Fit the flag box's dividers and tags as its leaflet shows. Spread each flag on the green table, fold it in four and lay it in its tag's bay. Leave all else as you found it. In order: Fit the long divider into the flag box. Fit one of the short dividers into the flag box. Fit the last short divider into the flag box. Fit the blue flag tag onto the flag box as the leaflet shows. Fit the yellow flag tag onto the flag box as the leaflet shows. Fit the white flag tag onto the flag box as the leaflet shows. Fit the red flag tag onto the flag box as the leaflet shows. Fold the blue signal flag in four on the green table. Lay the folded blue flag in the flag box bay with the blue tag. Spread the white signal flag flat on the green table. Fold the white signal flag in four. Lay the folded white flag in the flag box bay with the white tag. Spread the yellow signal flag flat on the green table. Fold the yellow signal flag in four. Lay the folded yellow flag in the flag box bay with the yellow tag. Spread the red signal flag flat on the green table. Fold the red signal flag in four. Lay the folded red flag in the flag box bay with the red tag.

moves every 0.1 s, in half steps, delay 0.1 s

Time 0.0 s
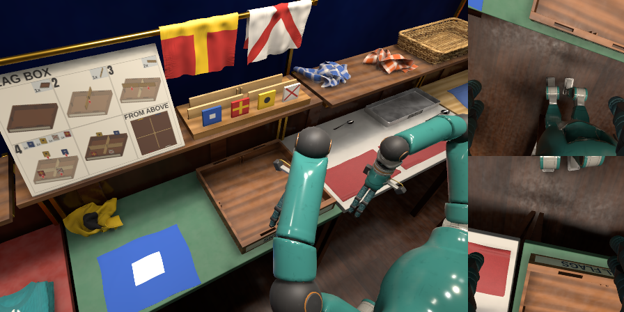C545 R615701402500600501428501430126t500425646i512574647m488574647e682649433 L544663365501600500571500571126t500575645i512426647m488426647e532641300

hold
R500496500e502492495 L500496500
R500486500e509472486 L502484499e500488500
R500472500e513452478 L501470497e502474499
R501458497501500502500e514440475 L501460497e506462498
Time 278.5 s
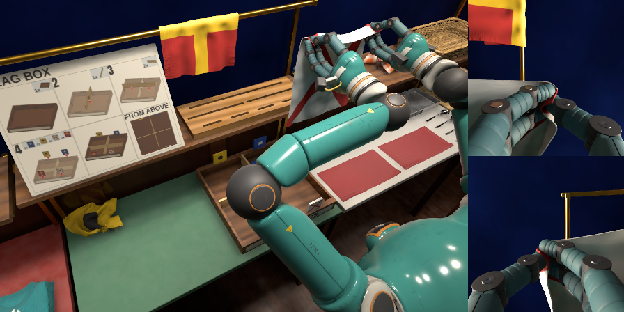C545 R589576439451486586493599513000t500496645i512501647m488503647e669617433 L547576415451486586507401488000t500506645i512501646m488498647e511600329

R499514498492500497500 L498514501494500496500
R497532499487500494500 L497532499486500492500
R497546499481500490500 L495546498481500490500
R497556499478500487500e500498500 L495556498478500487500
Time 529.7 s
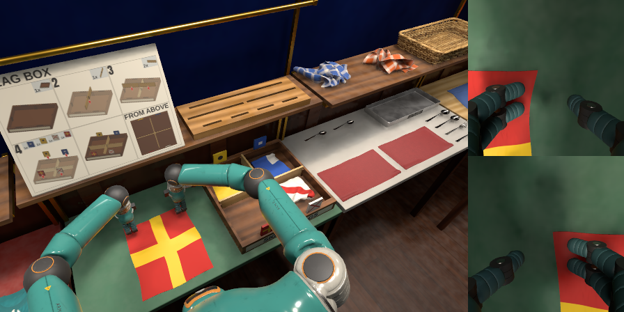C545 R446747427488597521548524415044t500469646i512530647m488530646e522671391 L405747404488597521452476585044t500531645i512470647m488470647e398672320

R494500511 L494500511
R494500511 L494500511
R494500511 L494500511m500501500
R493500509 L495500508
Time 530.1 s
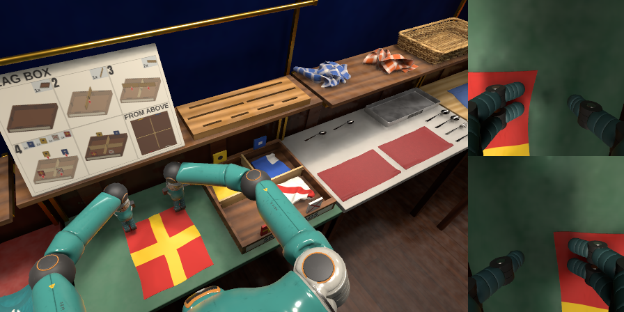C545 R445747429488597521548524415045t500469646i512531647m488530646e519671390 L403747406488597521452476585044t500531645i512470647m488469647e400672322

R496500506i500499500 L498502505
hold
hold
hold
R505492492499500498500 L503492490i500500499
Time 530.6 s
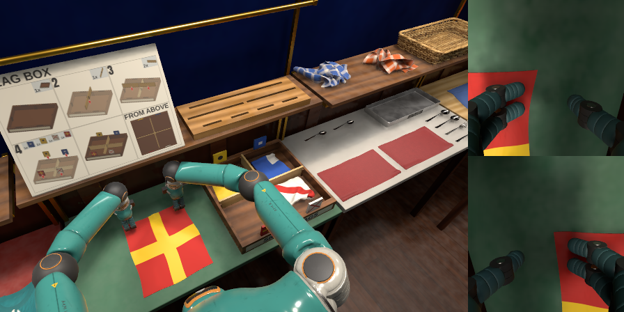C545 R444747430488597521548524415044t500469646i512530647m488530646e518671390 L403747407488597521452476585043t500531645i512470647m488470647e401672322

R511482483497500497500 L508484482497500499500
R517476476497500497500 L511476474495500498500
R520476469495500498500 L516474468494500496500
R521474466495500498500 L517472466494500496500
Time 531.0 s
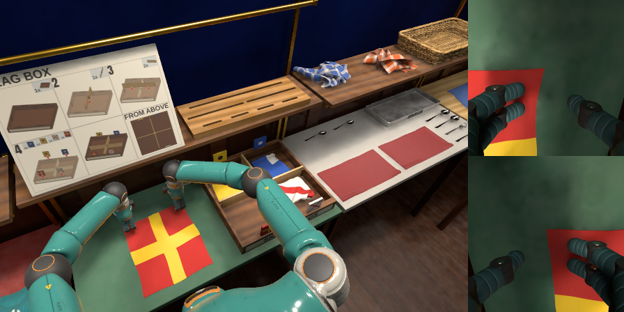C545 R447743426489598519548522415044t500469646i512530647m488530646e523668392 L405744402489598519452478585043t500531645i512470646m488470647e396669319

R520474464494500496500 L518472463494500496500
R522476463492500495500 L520476462494500496500i500500501
R522480462492500495500 L519480460492500497500
R522484462492500495500 L519484460492500497500
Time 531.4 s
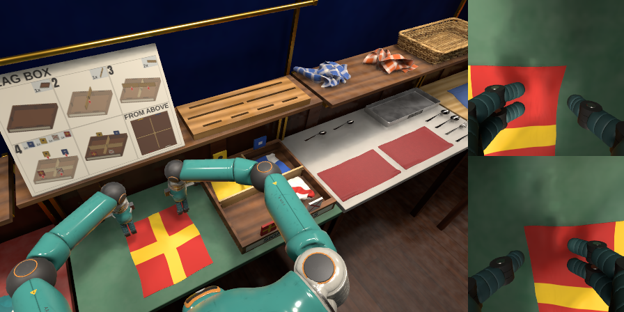C545 R452738418492599515548517414044t500469646i512530647m488530646e529665394 L409738394492599515452483586043t500531645i512470647m488470647e391666315

R522488462492500495500 L519486460492500495500
R522492462492500495500e517486506 L518492459492500495500e486488486
R523496459490500495500 L519496460492500495500
R522498462490500495500 L519498460492500495500
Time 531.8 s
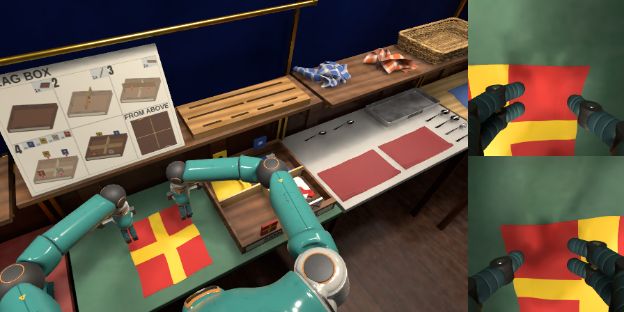C545 R456735410496599509549510413044t500469646i512530647m488530646e533662396 L413735385495599509451490587043t500531645i512470647m488470647e387663312

R522500462492500495500 L519500460489500494500
R520498464492500495500 L518500463492500495500
R517498468492500497500 L516498468492500497500
R513498473494500496500 L511498474494500496500
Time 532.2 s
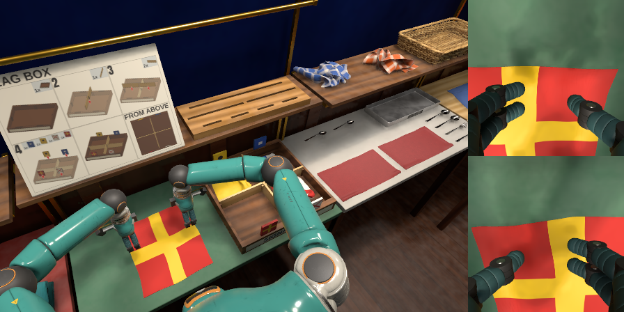C545 R461735401499600503549503413044t500469646i512530647m488530646e536662396 L417735377498600503451497587043t500531645i512470647m488470647e385663309

R510498481495500498500 L510498481497500497500
L505500490497500499500
R501500497
L500500500
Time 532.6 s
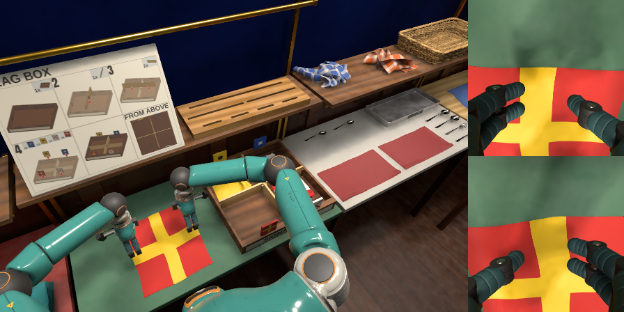C545 R463735398500600500549500413044t500469646i512530647m488530646e537662396 L419735373500600500451500587043t500531645i512470647m488470647e384663308

hold
R500504500 L502504499
R504526500500498500500 L505526496500498500500
R508548499500496500500 L508548493
R511560500499496498500 L509560490500496500500
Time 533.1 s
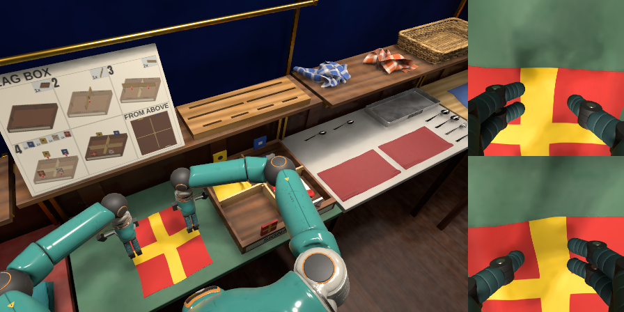C545 R463738398500600500550500413044t500469646i512530647m488530646e537665396 L419738373500600500450500587043t500531645i512470647m488470647e385666308

R509556501 L507554491500496500500e504522500
R506536500500498500500 L504534494
L502510499
hold
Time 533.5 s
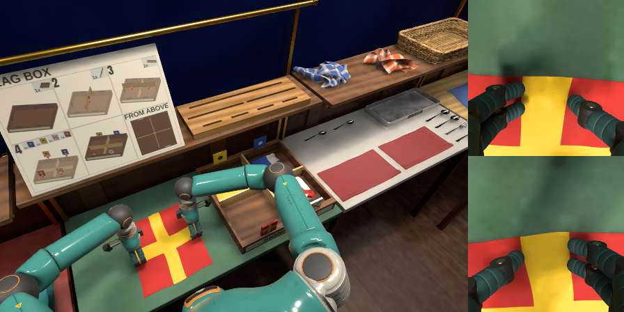C545 R465748398500600500552499414044t500469646i512530647m488530646e537669396 L421747371500600500448500586043t500531645i512470647m488470647e386669308

hold
L500502500
R500502500 L500504500
R500506500 L500504500
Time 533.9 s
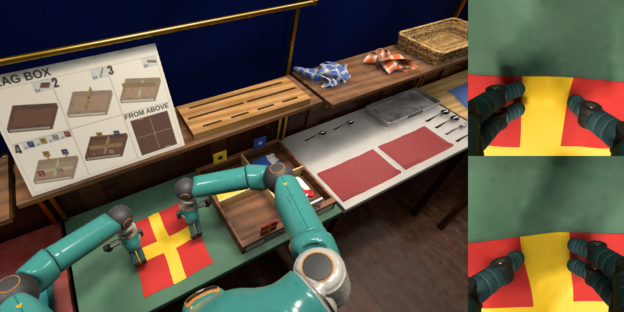C545 R465748398500600500552499414044t500469646i512530647m488530646e537669396 L421748371500600500449500586043t500531645i512470647m488470647e386670308

R500508500 L500506500
R500506500 L500506500
R500506500 L500506500
R500506500 L500508500
